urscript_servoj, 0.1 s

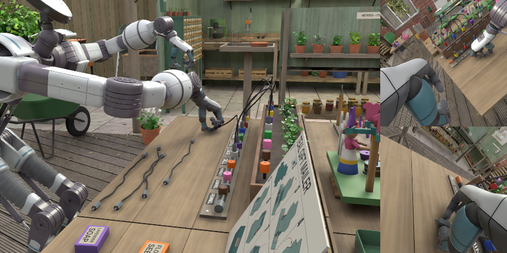R joints 117 9 -92 88 52 -60 32, 770 257 7, 17 -13 -98, 60 80 0, 9, tips 24 37 134, 26 80 136, 9 54 93. L joints 148 101 -93 117 91 -72 7, 565 556 236, -1 0 -100, -98 18 1, 10, tips 24 -37 133, 26 -80 135, 8 -54 93. Torso joints 289. Base. Camera 1030 -1326 499, -22 94 -28, 98 22 -1
servoj([2.0371, 0.1496, -1.6004, 1.5418, 0.9040, -1.0447, 0.5623]) # right
rq_move(235) # right
set_thumb([0.024, 0.037, 0.134]) # right
set_index([0.026, 0.080, 0.136]) # right
set_middle([0.009, 0.054, 0.093]) # right
servoj([2.5865, 1.7602, -1.6227, 2.0449, 1.5893, -1.2638, 0.1172]) # left
rq_move(235) # left
set_thumb([0.024, -0.037, 0.133]) # left
set_index([0.026, -0.080, 0.135]) # left
set_middle([0.008, -0.054, 0.093]) # left
set_torso([0.289])
set_base([0.000, 0.000, 0.0000])

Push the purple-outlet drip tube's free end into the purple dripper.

servoj([2.0363, 0.1497, -1.6007, 1.5414, 0.9030, -1.0436, 0.5613]) # right
rq_move(237) # right
set_index([0.026, 0.078, 0.136]) # right
set_base([0.000, 0.000, -0.0001])
